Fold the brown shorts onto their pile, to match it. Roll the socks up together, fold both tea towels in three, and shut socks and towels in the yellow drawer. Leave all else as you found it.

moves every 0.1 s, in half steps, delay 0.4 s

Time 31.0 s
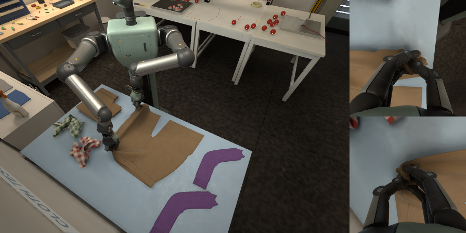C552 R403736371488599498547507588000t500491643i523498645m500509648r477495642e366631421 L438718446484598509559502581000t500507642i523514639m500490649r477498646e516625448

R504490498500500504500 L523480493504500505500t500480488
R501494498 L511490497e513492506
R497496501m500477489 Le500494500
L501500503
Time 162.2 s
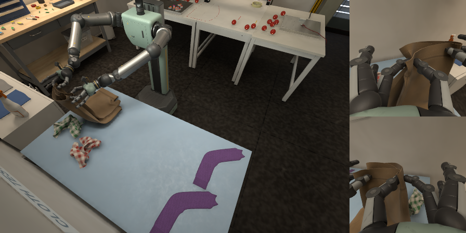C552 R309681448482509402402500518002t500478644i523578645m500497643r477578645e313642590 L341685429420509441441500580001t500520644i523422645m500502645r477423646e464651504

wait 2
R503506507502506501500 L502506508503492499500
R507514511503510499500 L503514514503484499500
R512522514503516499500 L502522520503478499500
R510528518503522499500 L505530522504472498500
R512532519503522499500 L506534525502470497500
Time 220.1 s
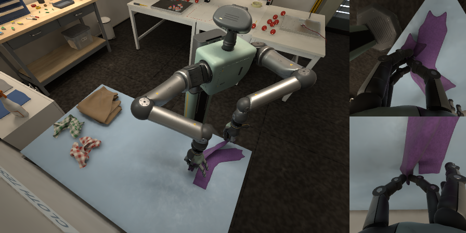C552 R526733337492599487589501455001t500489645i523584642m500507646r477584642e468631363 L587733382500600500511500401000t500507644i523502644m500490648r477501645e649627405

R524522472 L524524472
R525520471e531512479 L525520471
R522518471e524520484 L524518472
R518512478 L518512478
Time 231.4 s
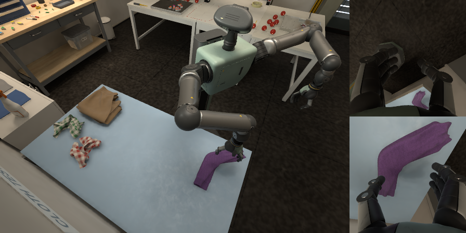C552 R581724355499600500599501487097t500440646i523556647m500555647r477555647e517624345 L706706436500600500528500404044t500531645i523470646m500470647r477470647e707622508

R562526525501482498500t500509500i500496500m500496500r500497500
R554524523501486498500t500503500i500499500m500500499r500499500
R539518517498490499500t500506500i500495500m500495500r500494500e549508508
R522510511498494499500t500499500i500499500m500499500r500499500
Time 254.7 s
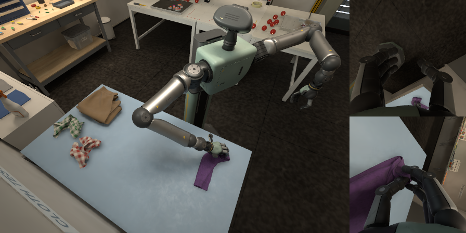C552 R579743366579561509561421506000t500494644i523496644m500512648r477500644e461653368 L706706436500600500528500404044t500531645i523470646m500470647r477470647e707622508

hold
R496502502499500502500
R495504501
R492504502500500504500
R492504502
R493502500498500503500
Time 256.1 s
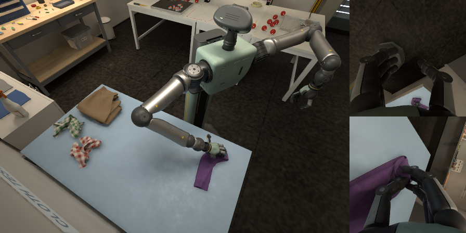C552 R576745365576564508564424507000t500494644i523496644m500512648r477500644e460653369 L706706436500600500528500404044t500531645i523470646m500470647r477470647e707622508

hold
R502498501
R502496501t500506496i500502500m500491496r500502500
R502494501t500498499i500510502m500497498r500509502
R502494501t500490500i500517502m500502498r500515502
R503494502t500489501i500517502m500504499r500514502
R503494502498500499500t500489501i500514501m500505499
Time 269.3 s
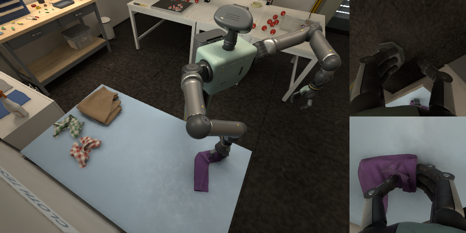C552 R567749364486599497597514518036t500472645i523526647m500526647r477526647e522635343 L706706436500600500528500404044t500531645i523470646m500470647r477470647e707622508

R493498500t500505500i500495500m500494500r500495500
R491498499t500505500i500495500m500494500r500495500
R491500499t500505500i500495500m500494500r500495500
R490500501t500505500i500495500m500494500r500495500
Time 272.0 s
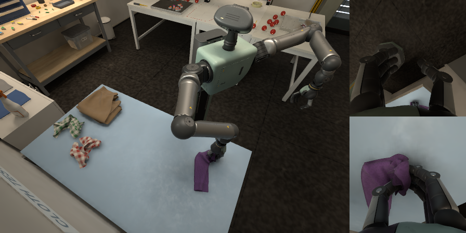C552 R562747363504600501598496519005t500487645i523504646m500510648r477503646e500638346 L706706436500600500528500404044t500531645i523470646m500470647r477470647e707622508

R488492500508492472500
R488492500508492472500
R487494499509490470500
R487494499509490470500
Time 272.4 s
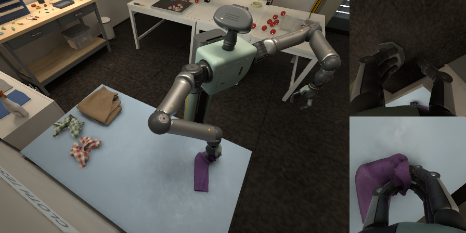C552 R561746363523597507594476524005t500487645i523504646m500511649r477503646e478641355 L706706436500600500528500404044t500531645i523470646m500470647r477470647e707622508

R487494499509490470500
R487496499509490473500
R484496500511488474500
R481494500511486474500
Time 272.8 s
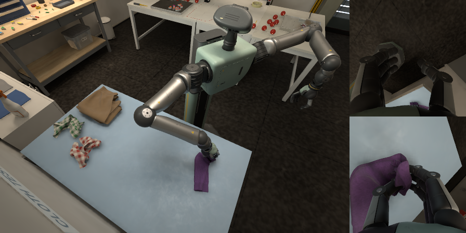C552 R559744362542589515585455528005t500488645i523504646m500511649r477503646e463645366 L706706436500600500528500404044t500531645i523470646m500470647r477470647e707622508

R481496500511486474500
R481496500511486474500
R481498500513486475500
R483500497513486475500
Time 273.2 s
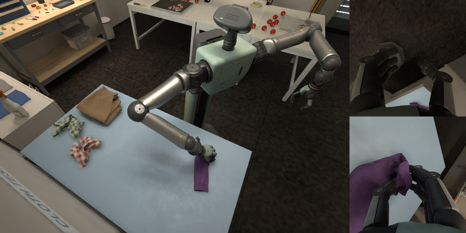C552 R556743362557578526571437531005t500488645i523504646m500511649r477503646e456647373 L706706436500600500528500404044t500531645i523470646m500470647r477470647e707622508

R484502492512484477500
R483502490512484479500
R486502492510486483500
R490502494507490488500e519514481
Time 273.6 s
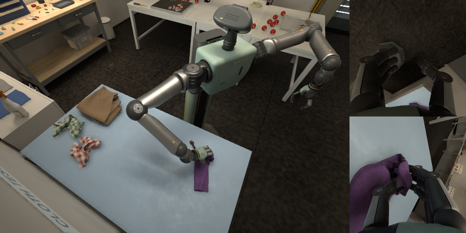C552 R552742362567563539555422531005t500489645i523504646m500512649r477503646e456648374 L706706436500600500528500404044t500531645i523470646m500470647r477470647e707622508

R495500497504494493500
hold
hold
hold
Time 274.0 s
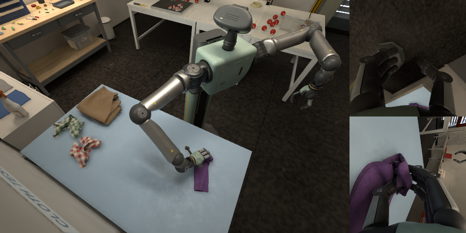C552 R549742360570551550541414530005t500489645i523504646m500512649r477503646e460650369 L706706436500600500528500404044t500531645i523470646m500470647r477470647e707622508

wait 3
R499498502493500512500t500508497i500498499m500490496r500499499
R499498502485500526500t500497499i500508501m500500497r500509501
R496496500480500530500t500483501i500517501m500514498r500521502
R494496499478500529500t500477500i500521500m500514497r500524500
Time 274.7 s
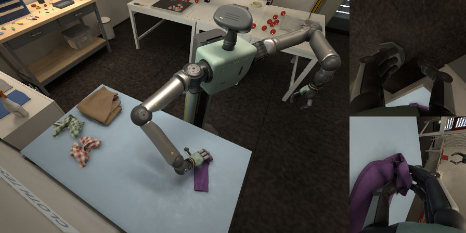C552 R549742360570549551540413530005t500489645i523504646m500512649r477503646e460650369 L706706436500600500528500404044t500531645i523470646m500470647r477470647e707622508

R493496496479500527500t500477500i500519500m500519499r500518500
R491496495481500528500t500487500i500516500r500514500
R490498497482498526500r500508500
R493498496483498525500m500503500
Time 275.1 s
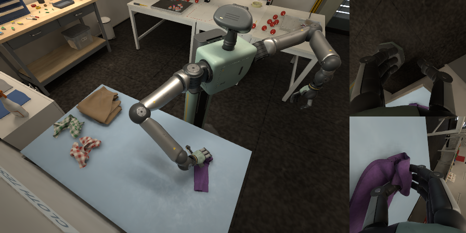C552 R548743359557571541557430542031t500474645i523520647m500523647r477522647e458648371 L706706436500600500528500404044t500531645i523470646m500470647r477470647e707622508

R493498496484500523500
R493496496483500520500
R490498497486500520500
R489498496488500516500
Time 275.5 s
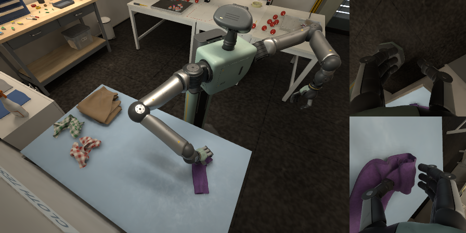C552 R546743358543584532568446550049t500466645i523532647m500533647r477532647e459646370 L706706436500600500528500404044t500531645i523470646m500470647r477470647e707622508

R490498494490500513500
R490500494491500511500
R489500496493500512500
R489500496493500512500
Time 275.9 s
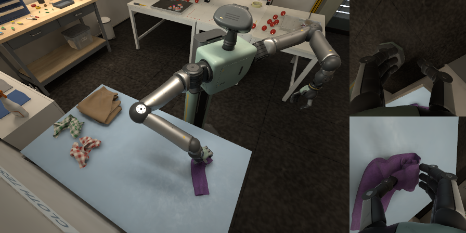C552 R544743356531592523575462554049t500466645i523533647m500533647r477533647e460645368 L706706436500600500528500404044t500531645i523470646m500470647r477470647e707622508

R488502493491500511500
R486502492491500511500
R488502493491500511500
R490502494491500511500
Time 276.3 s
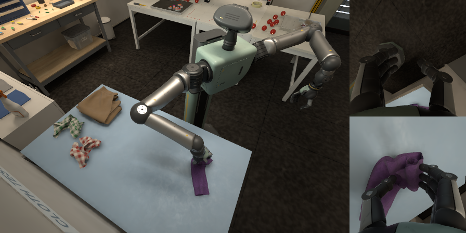C552 R542743354522596516578473556049t500466645i523533647m500533647r477533647e462644367 L706706436500600500528500404044t500531645i523470646m500470647r477470647e707622508

R489502496494500510500
R490502497495498509500e512492488
Re511492493
hold
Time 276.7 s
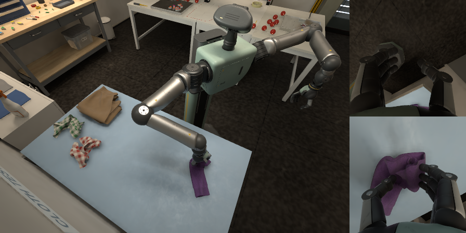C552 R539744352515598510580482558049t500466645i523533647m500533647r477533647e464644365 L706706436500600500528500404044t500531645i523470646m500470647r477470647e707622508

hold
R497488501t500497500i500503500m500503500r500503500
R499476502499500502500t500493500i500507500m500507500r500507500
R501466503496496502500t500490500i500510500m500510500r500510500
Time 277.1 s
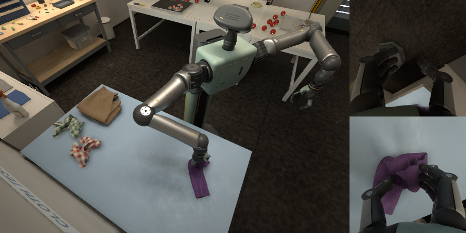C552 R538744352511599508580486559049t500466645i523533647m500533647r477533647e465643364 L706706436500600500528500404044t500531645i523470646m500470647r477470647e707622508

R503460507494490506500t500488500i500511500m500511500r500512500
R510460515491484511500t500490500i500509500m500509500r500509500
R516464524490480513500r500506500
R514472523491482511500
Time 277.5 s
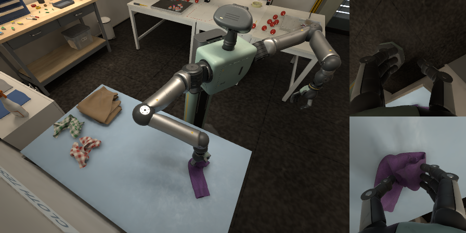C552 R538740352510599507579488560060t500461645i523538647m500538647r477538647e465642364 L706706436500600500528500404044t500531645i523470646m500470647r477470647e707622508

R510480518493488508500
R505490510
R500496504499498502500
hold
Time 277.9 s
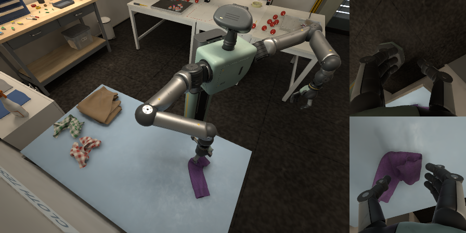C552 R541732355502600501571498570077t500452645i523547647m500547647r477547647e470638360 L706706436500600500528500404044t500531645i523470646m500470647r477470647e707622508

R499500502
Rt500502500i500499500m500498500r500499500
R504506505499502502500t500506500i500495500m500495500r500495500
R508512507498506503500t500509500i500492500m500492500r500492500
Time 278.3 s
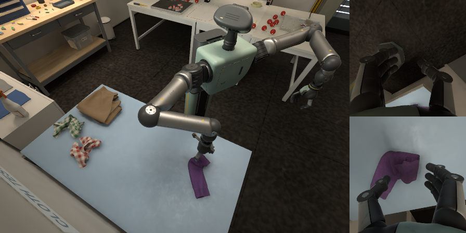C552 R541731357500600499569501572078t500451645i523547647m500547647r477547647e472638358 L706706436500600500528500404044t500531645i523470646m500470647r477470647e707622508

R511520509495508504500t500511500i500489500m500490500r500489500
R513524510495510504500t500509500i500489500m500488500r500489500
R510526511494510506500t500510500i500490500m500494500r500490500e542502476
R508528510494510506500t500505500i500495500m500495500r500495500e544504477
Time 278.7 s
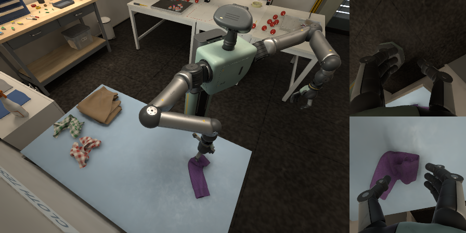C552 R542733357498600499571502571070t500455645i523543647m500543647r477543647e475638357 L706706436500600500528500404044t500531645i523470646m500470647r477470647e707622508

R506528506494508506500t500505500i500496500m500496500r500496500e540506480
R501530503494506506500t500503499i500498499r500498499
R499528502493504508500t500502500i500498500m500499500r500498500
R498530503493504508500m500499500r500499500
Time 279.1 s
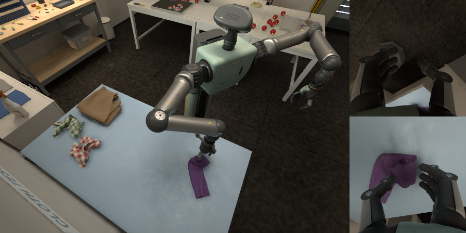C552 R545739359494600495576508565050t500465645i523532647m500534647r477532647e483639352 L706706436500600500528500404044t500531645i523470646m500470647r477470647e707622508

R501524503495502504500
R499516502496500502500e524500491
hold
Rt500501500
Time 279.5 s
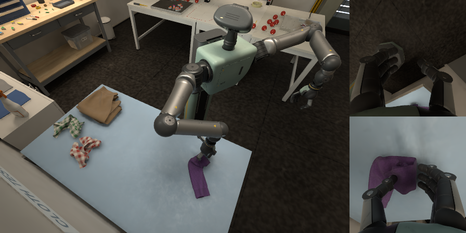C552 R545745359488599491578515561045t500468645i523530647m500531647r477530647e491642348 L706706436500600500528500404044t500531645i523470646m500470647r477470647e707622508

R499500502
hold
hold
hold
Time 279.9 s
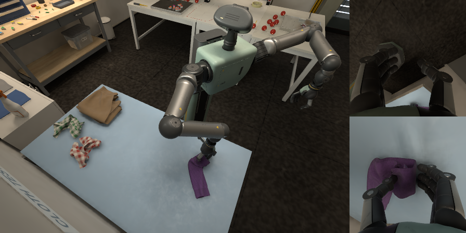C552 R545747359487599489577517561044t500468645i523530647m500530647r477530647e494641347 L706706436500600500528500404044t500531645i523470646m500470647r477470647e707622508

hold
R497502501
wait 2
Rt500500499
R500502500
hold
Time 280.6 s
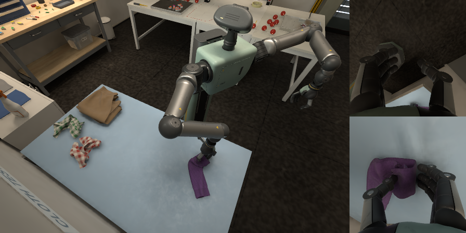C552 R545748359487599489577517561044t500468645i523530647m500530647r477530647e494642347 L706706436500600500528500404044t500531645i523470646m500470647r477470647e707622508

R497502501
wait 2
R497502501t500500501
Ri500501500
hold
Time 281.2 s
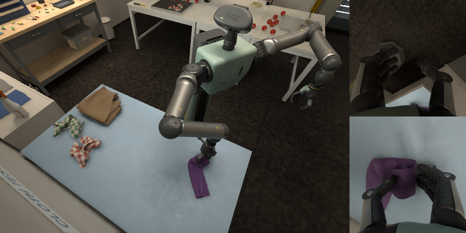C552 R545748359487599489577517561044t500469644i523530647m500530647r477530647e494642347 L706706436500600500528500404044t500531645i523470646m500470647r477470647e707622508

L497498501
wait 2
Rt500499501
hold
Rt500499500i500501499
Rm500500499
hold
R497502501t500504500i500497501m500497500r500497500
R496502500t500505500i500496501m500496501r500495500
R492500498t500505500r500495500
R492500498t500505500i500495500m500495500r500495500
R492500498t500505500i500495500m500494500r500495500
R495500497t500505500i500495500m500494500r500495500
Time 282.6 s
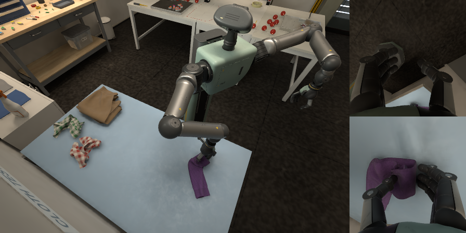C552 R545748359487599489577517561042t500469645i523529646m500529646r477529647e494642347 L706706436500600500528500404044t500531645i523470646m500470647r477470647e707622508

R495498497t500505500i500495500m500495500r500495500
R492500498t500505500i500495500m500494500r500495500
R492500498t500505500i500495500m500494500r500495500
R494500499t500505500i500495500m500494500r500495500
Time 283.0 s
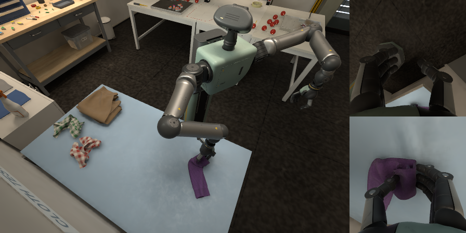C552 R544748358487599489577517561031t500474645i523524647m500523647r477523647e492642348 L706706436500600500528500404044t500531645i523470646m500470647r477470647e707622508

R495500497t500505500i500495500m500494500r500495500
R493500496t500505500i500494500m500494500r500495500
Rt500505500i500494500m500493499r500495500
R496500500t500505500i500494500m500493499r500495500
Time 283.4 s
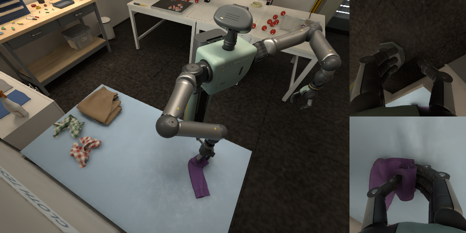C552 R543748357487599489577517561020t500479645i523519647m500517647r477518647e491642349 L706706436500600500528500404044t500531645i523470646m500470647r477470647e707622508

Rt500505500i500494500m500493499r500494500
R497502501t500501499i500494499m500493499r500494499
Rt500501499i500493499m500492499r500494499
Ri500493499m500492498r500494499
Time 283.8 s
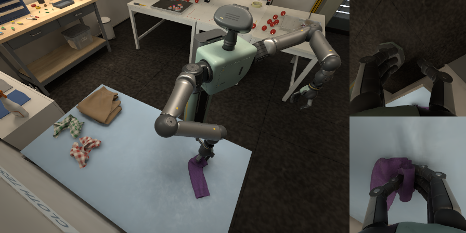C552 R542748357487599489577517561012t500483645i523513647m500513647r477512647e490642349 L706706436500600500528500404044t500531645i523470646m500470647r477470647e707622508

Rm500492499r500494500
Rt500502500i500494500m500496499r500494500
Rt500502499i500497499r500497499
Rt500507498i500497498m500494497r500497498
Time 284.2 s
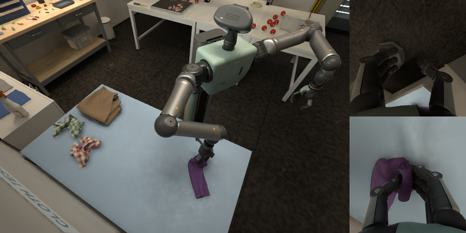C552 R542748357487599489577517561009t500482646i523507647m500509648r477507647e490642349 L706706436500600500528500404044t500531645i523470646m500470647r477470647e707622508

Rt500512496i500495497m500492496r500496497
Rt500514495i500494497m500491496r500494497
Rr500495498
hold
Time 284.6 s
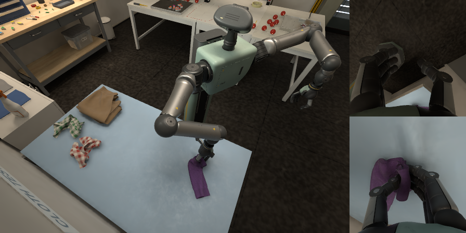C552 R542748357487599489577517561008t500482646i523503646m500507648r477503646e490642349 L706706436500600500528500404044t500531645i523470646m500470647r477470647e707622508

hold
R496492500505500496500
R492486498511498490500
R489482496515496483500
R489478491518494478500
R487476490520488479500
R488476488518482483500
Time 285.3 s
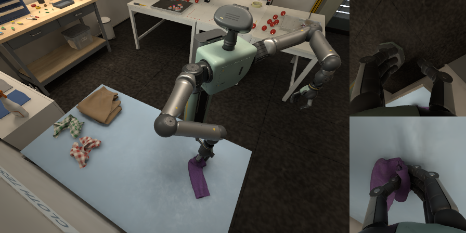C552 R541747356490599493577512562007t500483645i523502646m500507648r477502646e485641351 L706706436500600500528500404044t500531645i523470646m500470647r477470647e707622508

R491478488516482482500
R488482488518482483500
R487486487518480483500
R488488486516480484500
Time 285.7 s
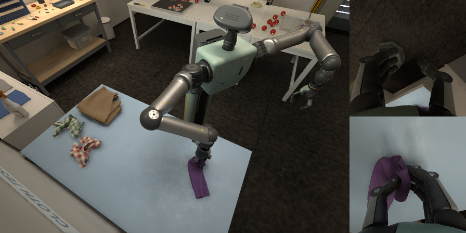C552 R539742354505600506572492569007t500483645i523502646m500508648r477502646e470641360 L705706436500600500528500404044t500531645i523470646m500470647r477470647e707622508

R489492487516478489500
R492496486517476491500
R493498484516474493500
R492498486513474494500
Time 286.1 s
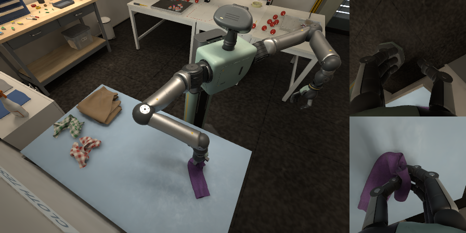C552 R537739352514597519561477576007t500484645i523502646m500508648r477502646e464641365 L706706436500600500528500404044t500531645i523470646m500470647r477470647e707622508

R492498486513474494500
R492498486515474495500e542490469
R490498485513474494500e544486470
R490498485513474494500e547492472
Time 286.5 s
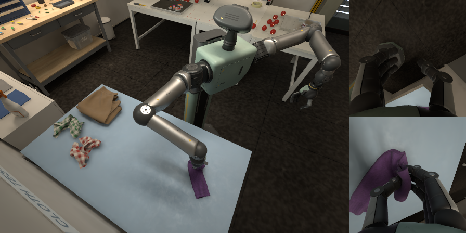C552 R536738349516593533544464582006t500484645i523502646m500508648r477502646e468641361 L706706436500600500528500404044t500531645i523470646m500470647r477470647e707622508

R493502484514472497500
R494502482513472498500
R496504484512472500500
R496510484512472500500e579498466
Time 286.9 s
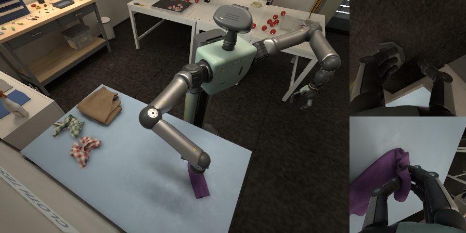C552 R534737345513588545526453585006t500484645i523501646m500508648r477502646e476639356 L705705436500600500528500404044t500531645i523470646m500470647r477470647e707622508

R498514480510472499500e591490469
R498514480510474499500e591496473
R498510485509478501500e575510480
R498508492504484500500e553510490
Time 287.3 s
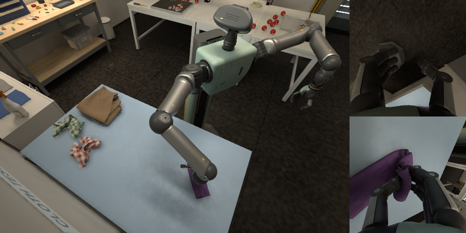C552 R533739342503583555507445583006t500484645i523501646m500508648r477501646e491639349 L706706436500600500528500404044t500531645i523470646m500470647r477470647e707622508

R499504497e528504496
R497500501500498500500e511504497
Re505506499
hold
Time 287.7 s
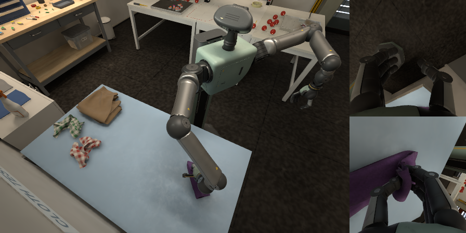C552 R533742338493579561492439579006t500484645i523501646m500508648r477501646e506639344 L706706436500600500528500404044t500531645i523470646m500470647r477470647e707623508

hold
hold
R502506497497496498500
R502512492492492498500
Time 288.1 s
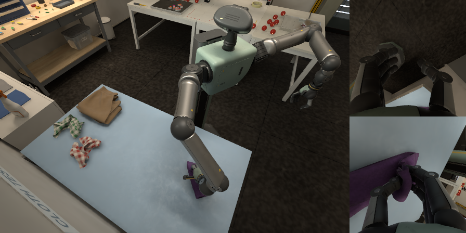C552 R533742337492579561491438578006t500484645i523501646m500508648r477501646e507639344 L705706436500600500528500404044t500531645i523470646m500470647r477470647e707623508

R501512494489492498500
R500508496488496497500
R499506497486500496500
R499506497486500496500
